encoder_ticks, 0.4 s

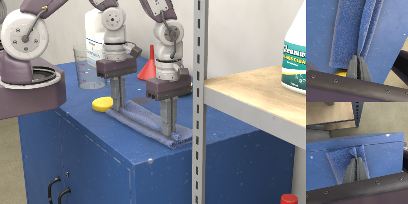R joints 17 39 116 0 24 -114, 388 -289 917, 0 0 -100, -99 -11 0, 4. L joints -37 44 106 3 30 -50, 366 -48 917, 0 -3 -100, -99 -11 0, 4. Torso joints 727. Camera -282 -1331 1425, 48 81 -33, 86 -52 -2
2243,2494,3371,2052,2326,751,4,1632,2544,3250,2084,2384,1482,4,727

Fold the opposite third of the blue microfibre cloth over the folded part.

2245,2501,3374,2051,2317,750,28,1633,2549,3254,2090,2374,1475,28,727
